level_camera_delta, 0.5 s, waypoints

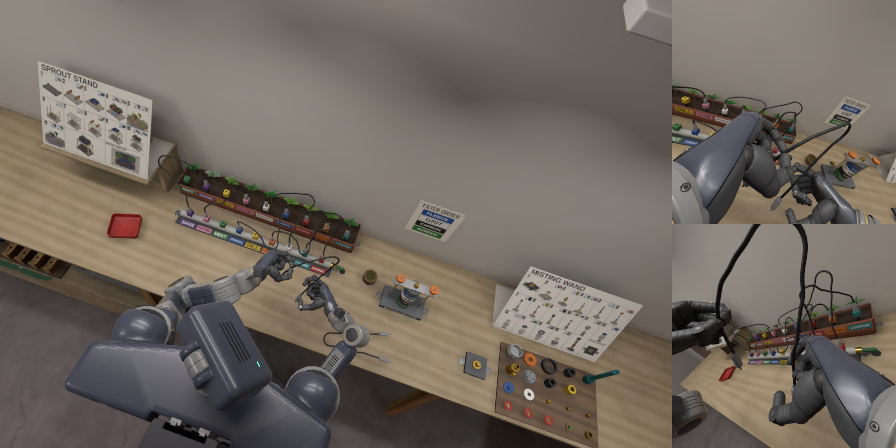R 64 1236 478, -92 35 18, 20 0 98, 27, tips 16 18 107, 16 76 107, 6 44 74, -10 40 66, -21 39 59. L 37 1124 509, 84 55 3, 4 0 -100, 0, tips 18 -37 106, 19 -52 108, 7 -45 63, -10 -43 56, -22 -42 51. Base. Camera 1471, 13 85 51, 99 -15 0

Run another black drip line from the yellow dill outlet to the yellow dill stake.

R555521484496518487493t501506499i501494500m500500500r500500500l500500499 L443434518501508465500t501489494i503512492m500500501r500500500l500500500 B500500500
